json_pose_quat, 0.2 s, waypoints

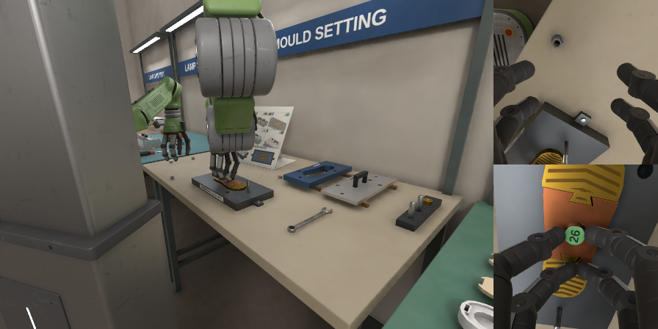R 411 -34 47, 0 -1 -100, -92 39 -1, 15, tips 18 -16 147, 18 15 147, -18 7 147, -18 -6 147. L 480 199 100, 0 -1 -100, 100 2 0, 70, tips 18 43 147, 18 -43 147, -18 -43 147, -18 43 147. Base. Camera -314 -347 325, 91 29 -29, 29 -96 -3
{"right": {"position": [0.411, -0.034, 0.047], "rotation": [0.000, -0.552, 0.834, -0.004], "gripper": 0.015, "thumb": [0.018, -0.016, 0.147], "index": [0.018, 0.015, 0.147], "middle": [-0.018, 0.007, 0.147], "ring": [-0.018, -0.006, 0.147]}, "left": {"position": [0.480, 0.199, 0.100], "rotation": [0.003, 0.701, 0.713, -0.001], "gripper": 0.070, "thumb": [0.018, 0.043, 0.147], "index": [0.018, -0.043, 0.147], "middle": [-0.018, -0.043, 0.147], "ring": [-0.018, 0.043, 0.147]}, "base": [0.000, 0.000, 0.000]}

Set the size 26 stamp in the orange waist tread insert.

{"right": {"gripper": 0.017, "thumb": [0.018, -0.017, 0.147], "index": [0.018, 0.016, 0.147], "middle": [-0.018, 0.008, 0.146], "ring": [-0.018, -0.007, 0.146]}, "left": {"rotation": [0.002, 0.701, 0.713, -0.001], "index": [0.018, -0.044, 0.147], "ring": [-0.018, 0.042, 0.147]}}
